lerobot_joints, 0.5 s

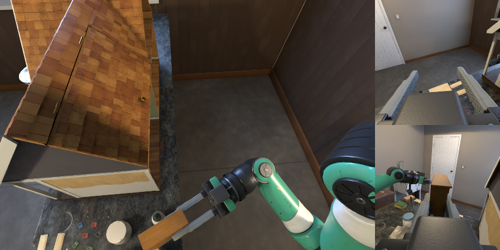R joints 35 -32 142 -93 81 109, 252 -86 378, 71 71 0, 71 -71 0, 26. L joints 0 3 113 0 -41 -1, 509 199 310, 96 0 -27, 0 -100 0, 80. Torso joints 629. Base. Camera 217 -67 832, 13 -52 -85, -97 -25 0
{"right_j1.pos": 35.5, "right_j2.pos": -32.2, "right_j3.pos": 141.6, "right_j4.pos": -93.0, "right_j5.pos": 81.0, "right_j6.pos": 109.4, "right_grip.pos": 33, "left_j1.pos": 0.1, "left_j2.pos": 2.8, "left_j3.pos": 112.6, "left_j4.pos": 0.4, "left_j5.pos": -40.7, "left_j6.pos": -0.5, "left_grip.pos": 100, "t1.pos": 629.4, "forward.pos": 0.0, "left.pos": 0.0, "turn_left.pos": 0.0}

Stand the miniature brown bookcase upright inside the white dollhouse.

{"right_j1.pos": 35.4, "right_j2.pos": -32.3, "right_j3.pos": 141.6, "right_j4.pos": -93.0, "right_j5.pos": 81.0, "right_j6.pos": 109.4, "right_grip.pos": 0, "left_j1.pos": 0.1, "left_j2.pos": 2.8, "left_j3.pos": 112.5, "left_j4.pos": 0.1, "left_j5.pos": -40.7, "left_j6.pos": -0.3, "left_grip.pos": 100, "t1.pos": 629.5, "forward.pos": -59.3, "left.pos": -93.3, "turn_left.pos": 7.2}
